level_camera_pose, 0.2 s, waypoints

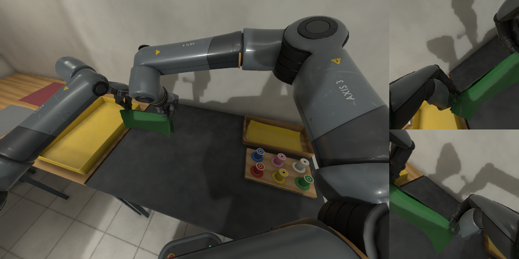R -109 386 422, 0 100 0, 30 0 95, 0, tips 17 41 122, 24 55 125, 6 52 123, -14 43 57. L -284 383 476, 0 100 -1, -29 -1 -96, 0, tips 16 -41 122, 24 -48 124, 6 -43 123, -14 -43 56. Base. Head -12 48. Camera 553, 0 74 67, 100 0 0
R473596356500600500530500595000t500500500i500500500m500500500r500500500 L429596369500600499471499404000t500500500i500500500m500500500r500500500 B500500500 E500500

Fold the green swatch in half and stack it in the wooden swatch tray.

R474596359500600500530500595000t503525487i499483493m500488494 L430595372499600500471500404000t505474487i499516492m500511493
